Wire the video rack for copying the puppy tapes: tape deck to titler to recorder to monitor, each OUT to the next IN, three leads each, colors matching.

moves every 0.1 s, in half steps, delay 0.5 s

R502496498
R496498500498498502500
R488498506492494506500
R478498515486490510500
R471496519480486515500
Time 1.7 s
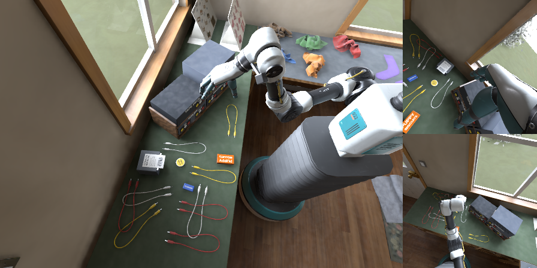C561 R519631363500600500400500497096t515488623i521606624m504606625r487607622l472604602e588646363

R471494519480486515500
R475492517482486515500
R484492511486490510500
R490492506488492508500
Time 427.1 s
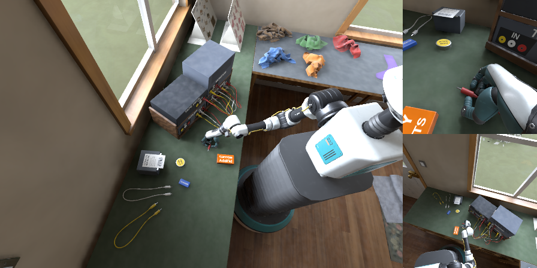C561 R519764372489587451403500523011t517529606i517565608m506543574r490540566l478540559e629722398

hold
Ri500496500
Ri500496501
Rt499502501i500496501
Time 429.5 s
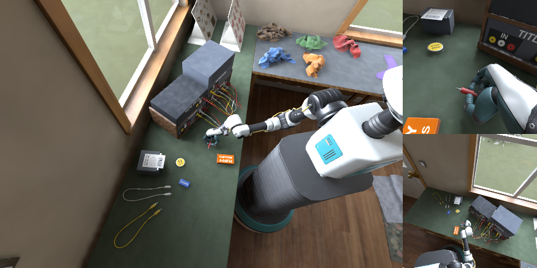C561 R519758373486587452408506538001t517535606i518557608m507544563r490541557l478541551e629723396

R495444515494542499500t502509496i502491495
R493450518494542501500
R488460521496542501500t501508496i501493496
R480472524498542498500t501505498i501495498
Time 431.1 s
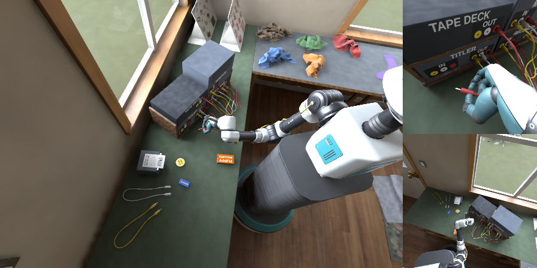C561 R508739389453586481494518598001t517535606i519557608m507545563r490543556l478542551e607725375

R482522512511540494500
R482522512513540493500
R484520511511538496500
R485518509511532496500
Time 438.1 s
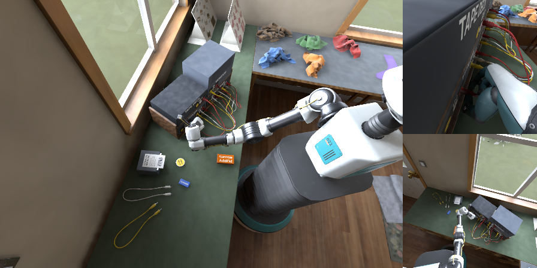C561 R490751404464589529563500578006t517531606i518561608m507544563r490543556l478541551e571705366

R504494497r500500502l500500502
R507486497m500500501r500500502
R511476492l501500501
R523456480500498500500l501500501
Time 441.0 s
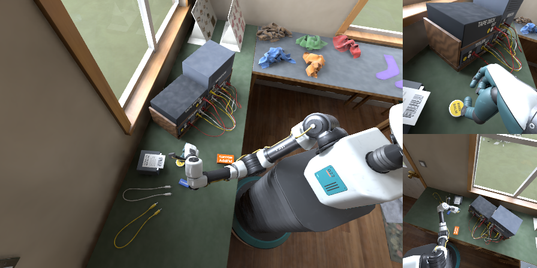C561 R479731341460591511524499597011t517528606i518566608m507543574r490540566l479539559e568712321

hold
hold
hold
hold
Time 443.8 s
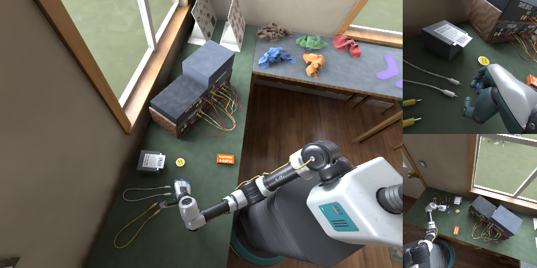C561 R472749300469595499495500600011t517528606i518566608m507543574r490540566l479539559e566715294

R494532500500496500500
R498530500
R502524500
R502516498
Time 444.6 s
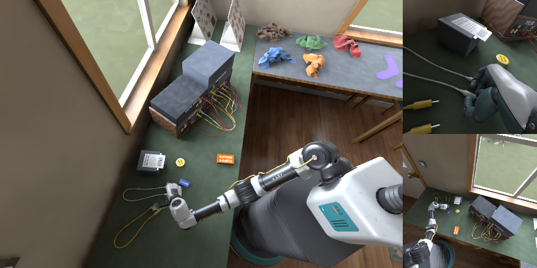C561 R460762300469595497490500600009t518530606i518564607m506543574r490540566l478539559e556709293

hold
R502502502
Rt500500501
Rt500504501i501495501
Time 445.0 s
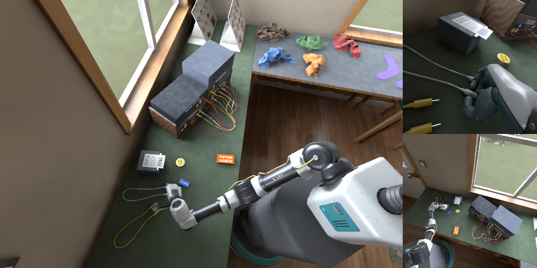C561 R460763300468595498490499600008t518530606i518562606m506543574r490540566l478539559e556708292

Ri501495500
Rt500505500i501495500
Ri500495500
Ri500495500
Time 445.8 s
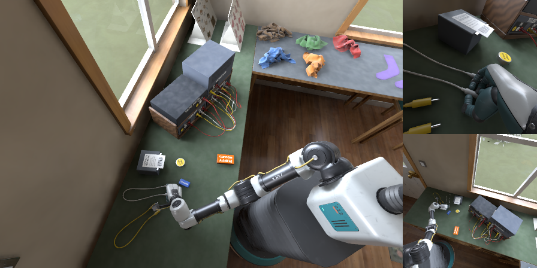C561 R460765300469595497490500600002t518534606i519559608m506543574r490540566l478539560e556708293

Rt501510496i502490496m500500497r500500497l501501497
Rt500505498i501494498m500500497r500500497
Rt500505498m500500497l500500498
Rt500507497i500493496m500500497r500500497l500500498
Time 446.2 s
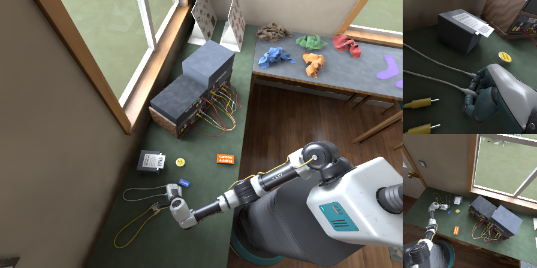C561 R460765300469595497490500600001t518534605i519556607m506543573r490540565l478539558e556708293

R502496500t501509496i501490495m500500497l500500498
R504476502502502502500t501511495i502489494m500500497r500501497l500501498
R506450504506502504500t502512494i503488493m500500497l500501498
R508416506512502506500t501509496i502491495m500501498r500501498
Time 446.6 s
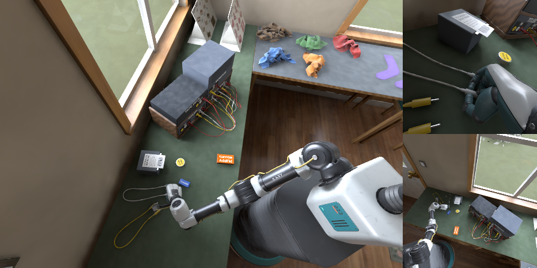C561 R460765300469595497490500600000t518535605i519556607m507543569r490540561l479540555e556708293

R512394508514502506500t501505497i501494497m500501498l500501498
R512380510514502508500m500501499r499501499l500501499
R512378512512502508500t501507497i501493496
R512380512512500508500t501509496i502491495r499501499
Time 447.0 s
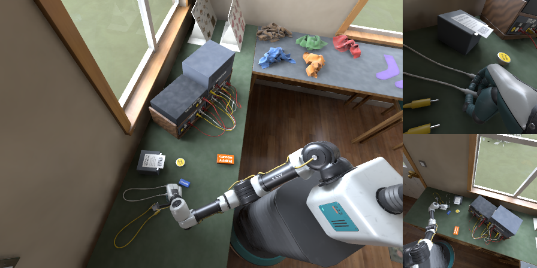C561 R461763300469595498491499600000t518535606i519556607m507544565r490541558l479541553e556709293

R510378510510500506500t501510495i502490494r500501499
R512378510510500506500t501512494i502488493
R512378512508498506500t502513493i503487492
R512378512508496506500t501510495i501490494
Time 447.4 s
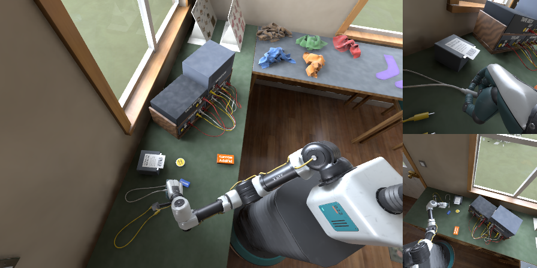C561 R462743302464593506492490599001t518535606i519556608m507545563r490542556l478542551e559711293

R512378512506496506500t501506497i498495496
R512380512506496506500i501495497
R512378512504494506500
R512378510504492506500
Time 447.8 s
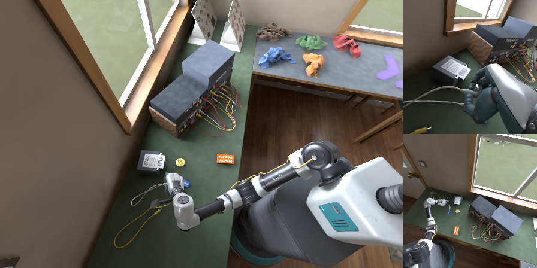C561 R464718305460591512492483598000t518535606i521555608m507545563r490543556l478542551e557709293

R512378510504492508500
R510378510504490510500
R510378510504488510500
R510378508504486510500
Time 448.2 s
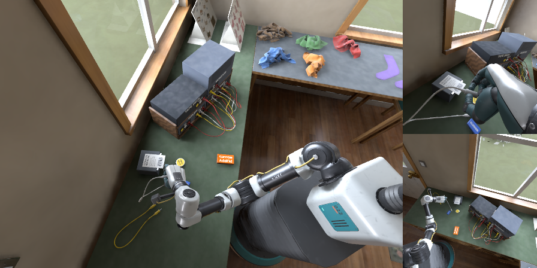C561 R465698308456589514490480597001t518535606i519556608m507545563r490543556l478542551e554706292

R510380508504486512500
R508378506504486514500
R506380504504486514500
R506378500504486516500
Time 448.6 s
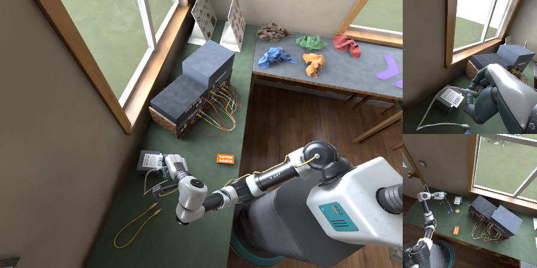C561 R467675310451586513485477596001t518535606i519556608m507545563r490543556l478542551e547700291

R502378496501486518500
R495386478499484518500
R485394458499482518500
R476418431498480514500t501507497i501492496
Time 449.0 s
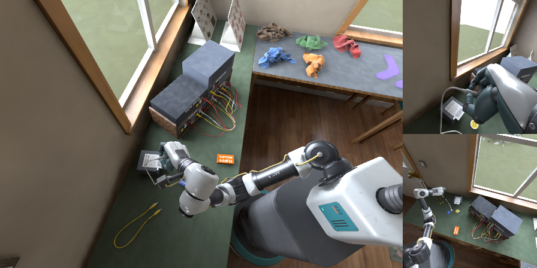C561 R467653311443582510478474594001t518535606i519556608m507545563r490543556l478542551e540690290

R469438413498478510500t502509496i502491495
R467460409496482506500t502510495i502489494
R470476419498486502500t502512494i503488493
R480488441498492500500t502513493i503487492
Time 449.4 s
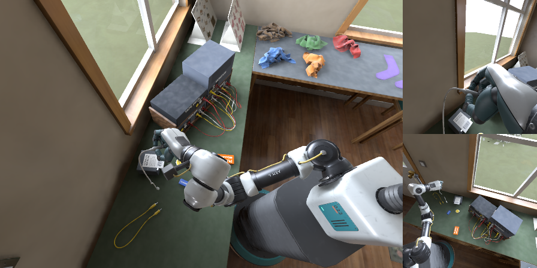C561 R466631309434575504472471591001t518535606i519556608m507545563r490543556l478542551e534678287

R485494458i503488492
R495496478498498502500t501508496i502492495
Rt500505498i501495497
R504496498
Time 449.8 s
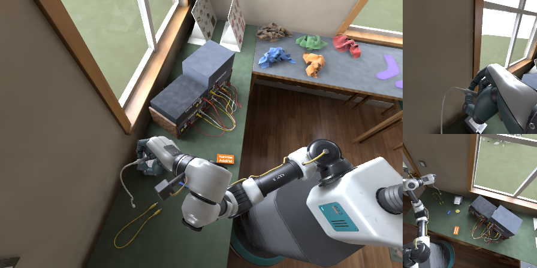C561 R460620293430572494463470588001t518535606i519556608m507545563r490543556l478542551e533667277

hold
hold
hold
hold
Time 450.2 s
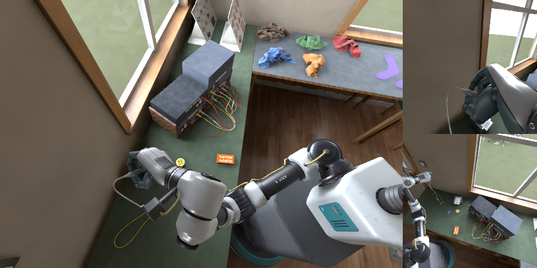C561 R457619286430571492460471587001t518535606i519556608m507545563r490543556l478542551e535664273

hold
R506496498
hold
hold
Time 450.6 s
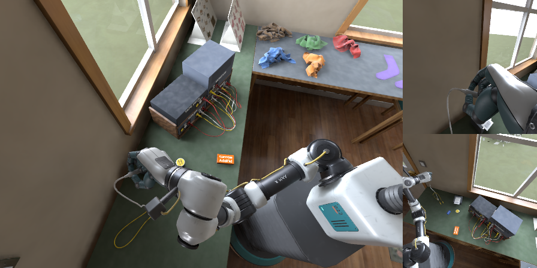C561 R457619286430571492460471587001t518535606i519556608m507545563r490543556l478542551e535664273

hold
hold
B493500507
B479499521
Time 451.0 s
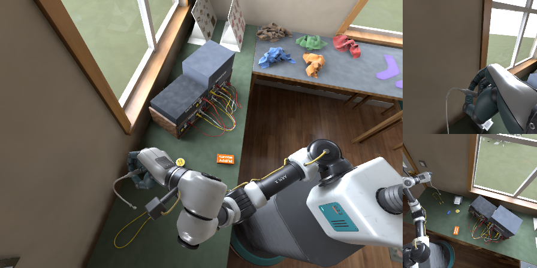C561 R457619286430571492460471587001t518535606i519556608m507545563r490543556l478542551e535664273

B462497538
B451495549
B445494553
B449495550
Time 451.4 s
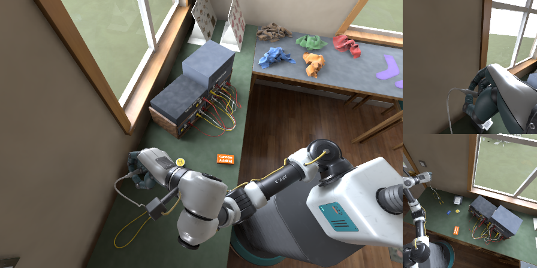C561 R457619286430571492460471587001t518535606i519556608m507545563r490543556l478542551e535664272

B459497540
B476498525
hold
hold
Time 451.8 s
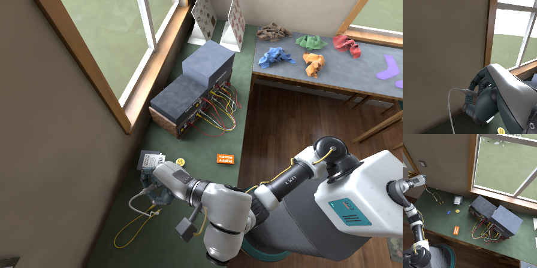C561 R474619273432571482449471581001t518535606i519556608m507545563r490543556l478542551e552664270

hold
hold
hold
hold
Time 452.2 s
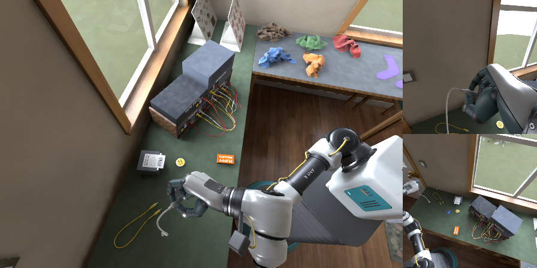C561 R485618268433571477443471577001t518535606i519556608m507545563r490543556l478542551e562664270

hold
hold
hold
hold
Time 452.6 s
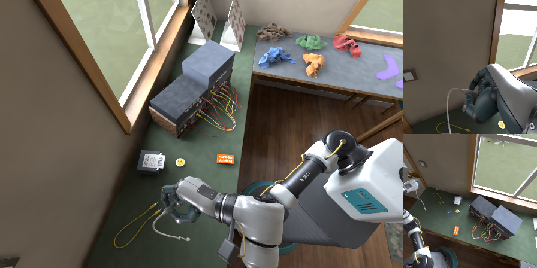C561 R482620266434571477443471577001t518535606i519556608m507545563r490543556l478542551e562664269

hold
hold
hold
hold
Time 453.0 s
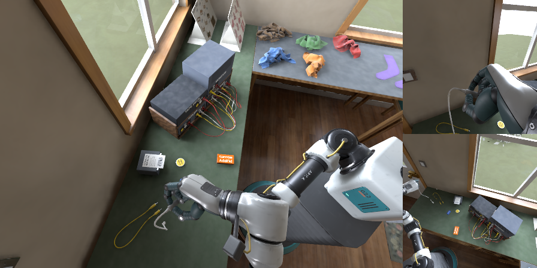C561 R483619266434571477443471577001t518535606i519556608m507545563r490543556l478542551e562664269

hold
hold
hold
hold
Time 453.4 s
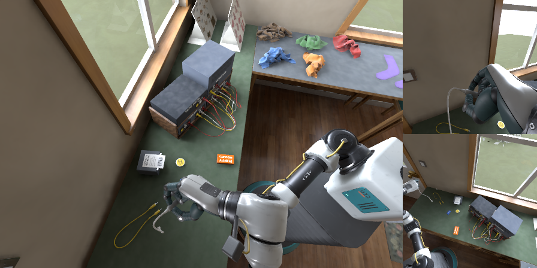C561 R483619266434571477443471577001t518535606i519556608m507545563r490543556l478542551e562664269

hold
hold
hold
hold
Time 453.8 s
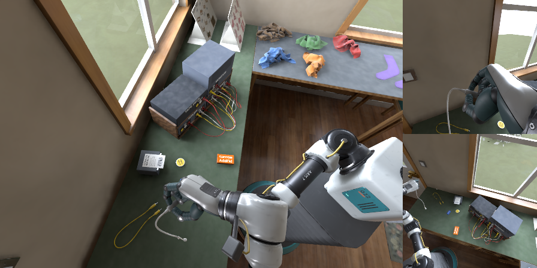C561 R483619266434571477443471577001t518535606i519556608m507545563r490543556l478542551e562664269

hold
hold
hold
hold
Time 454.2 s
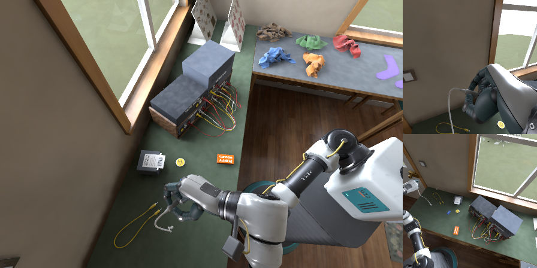C561 R483619266434571477443471577001t518535606i519556608m507545563r490543556l478542551e562664269

hold
Rt502506497
hold
hold
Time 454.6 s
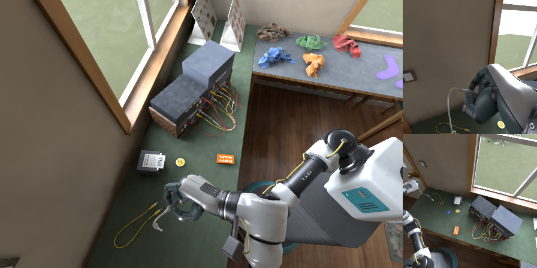C561 R483619266434571477443471577001t518535606i519556608m507545563r490543556l478542551e562664269

hold
hold
hold
R498500475498498500500
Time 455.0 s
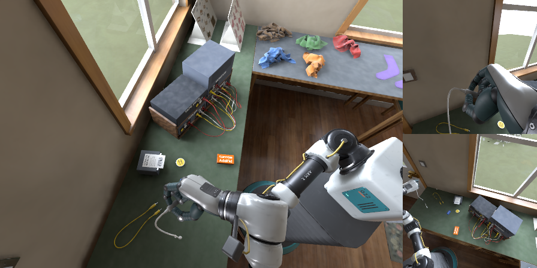C561 R483619266434571477443471577001t518535606i519556608m507545563r490543556l478542551e562664269

R490506448498494500500
R484518414496486501500
R485532402497478503500
R500558426498478500500
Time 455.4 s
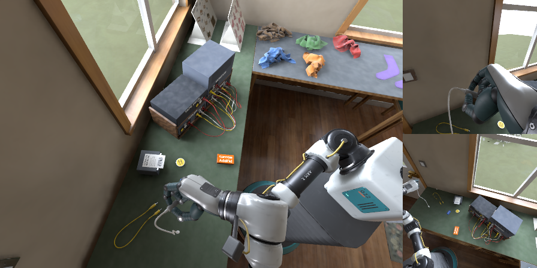C561 R483619266434571477443471577001t519535606i519556608m507545563r490543556l478542551e562664269

R520580470499482498500i501493496
R538588522499490496500t500505498
R550586558
R555580577501498496500t500506497
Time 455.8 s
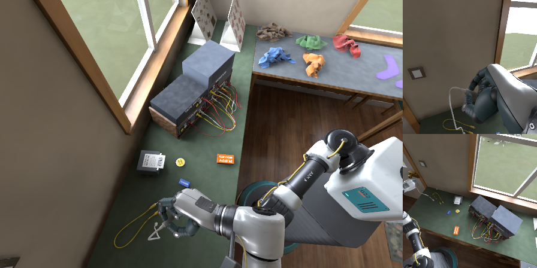C561 R480622255435571472438473574001t519535606i519556608m507545563r490543556l478542551e564663267

R557580580501498494500t501508496i502492495
R557576580502496490500t501510495i502490494
R557574578503496488500t501511494i502489493
R559574578503498488500t502512494i503488493
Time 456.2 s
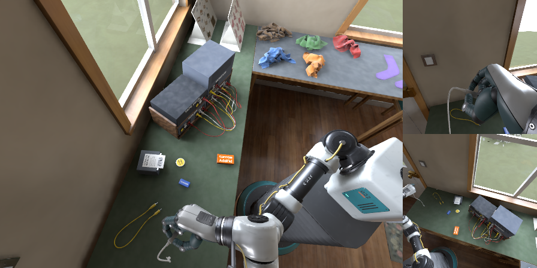C561 R484637251439572465431474567001t518534606i519556608m507545563r490543556l478542551e570675266

R559576578505500489500t502514493i502487491
R559580576505500489500i501487491
R557582572507500487500i503487492
R554588565507500487500
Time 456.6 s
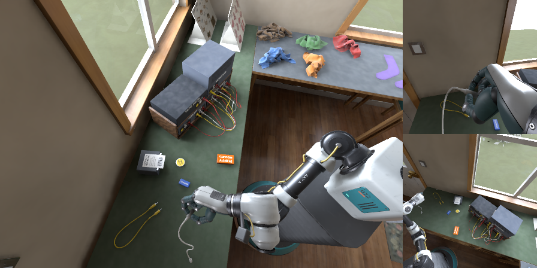C561 R494653266443574464428476565001t518535606i519556607m507545563r490543556l478542551e575692274

R551592560507500487500
R548596555507500487500t502512494i503489493
R545600550509500488500t501507497i501493496
R542606545509498488500t501505498i501494497
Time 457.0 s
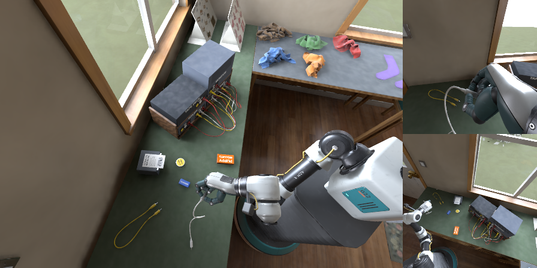C561 R505669281449579466426480564000t518535606i519556607m507545563r490543556l478542551e580706287

R537610540509496488500
R531612532507494487500
R527614525506494485500t501506497
R520618519504494484500
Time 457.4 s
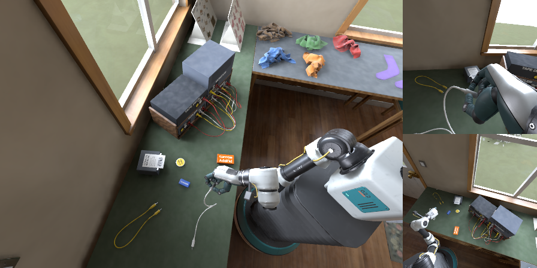C561 R515687293455584469425483563000t518535606i519556607m507545563r490543556l478542551e590719305

R517620514501492486500
R513622514499492487500
R513622514499492487500
R517618523501494488500t501508496i502493495
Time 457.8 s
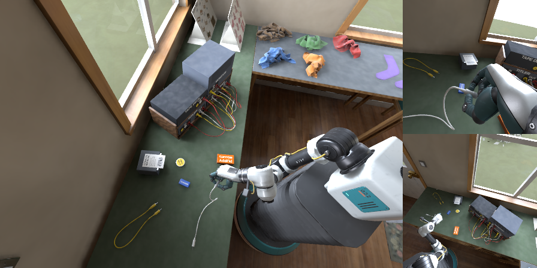C561 R522709301463589473421486560001t518534606i519556608m507545563r490543556l478542551e606726327

R521614530503496488500t501509496i502491495
R523598532502496490500t501511495i502490494
R520580530502498492500t501509495i501491494
R517558523503498495500t500506498i500494497
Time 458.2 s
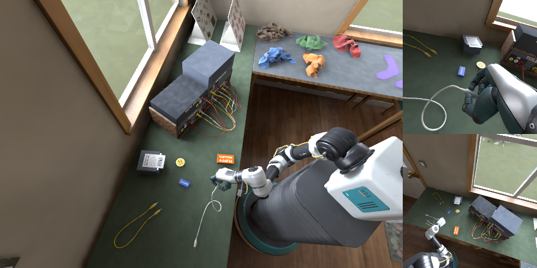C561 R525733304473592472418493556001t519534606i519556608m507545563r490543556l478542551e618725343

R511540515503500497500
R507520506
Rt501506497
hold
